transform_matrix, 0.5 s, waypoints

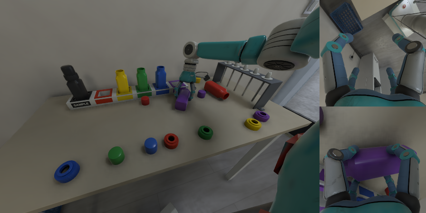R 459 -436 36, -14 22 -97, 21 96 19, 75, tips 0 -45 123, 43 0 123, 0 43 123, -42 0 123. L 349 327 326, -1 1 -100, 0 -100 -1, 100, tips 0 57 123, 57 0 123, 0 -57 123, -57 0 123. Base. Head -36 38. Camera 146 -51 339, 64 -46 -62, -59 -81 0
right matrix: -0.968 0.209 -0.138 0.459 0.176 0.960 0.220 -0.436 0.179 0.189 -0.966 0.036; gripper: 0.075; thumb: 0.000 -0.045 0.123; index: 0.043 0.000 0.123; middle: 0.000 0.043 0.123; ring: -0.042 0.000 0.123
left matrix: 1.000 0.001 -0.008 0.349 0.001 -1.000 0.008 0.327 -0.008 -0.008 -1.000 0.326; gripper: 0.100; thumb: 0.000 0.057 0.123; index: 0.057 0.000 0.123; middle: 0.000 -0.057 0.123; ring: -0.057 0.000 0.123
base: 0.000 0.000 0.000
head: -0.627 0.664

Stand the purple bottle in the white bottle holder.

right matrix: -0.980 0.181 -0.082 0.459 0.162 0.967 0.196 -0.435 0.115 0.179 -0.977 0.088; gripper: 0.060; thumb: 0.000 -0.025 0.119; index: 0.012 0.001 0.114; middle: 0.000 0.011 0.114; ring: -0.012 0.001 0.114
head: -0.626 0.661
